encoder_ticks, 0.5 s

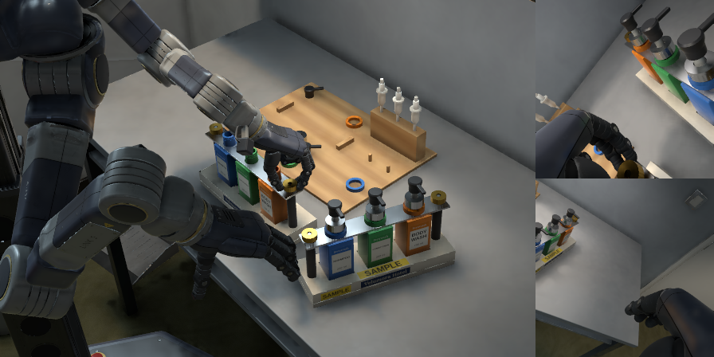R joints 107 57 -40 99 81 -108 -35, 271 -521 384, 0 0 -100, 98 20 0, 96, tips 15 -12 123, 21 106 124, 4 106 125, -13 107 122, -28 104 102. L joints 2 31 -73 91 -5 -88 71, 419 -65 144, 0 1 -100, -100 0 0, 22, tips 16 -29 124, 24 -66 125, 6 -65 125, -10 -40 66, -22 -39 59. Torso joints 704. Base. Camera 212 -1287 1160, 10 77 -63, 98 -19 -7
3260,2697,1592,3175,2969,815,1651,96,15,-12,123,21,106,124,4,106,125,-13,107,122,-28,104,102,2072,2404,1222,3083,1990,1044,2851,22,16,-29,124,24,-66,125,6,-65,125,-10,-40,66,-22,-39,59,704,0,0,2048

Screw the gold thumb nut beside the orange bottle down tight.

3260,2697,1592,3171,2969,815,1648,96,15,-12,123,21,106,124,4,106,125,-13,107,122,-28,104,102,2336,2540,1043,3092,2503,1411,2106,5,16,-47,119,22,-55,122,6,-56,122,-10,-40,61,-21,-40,55,704,0,0,2048
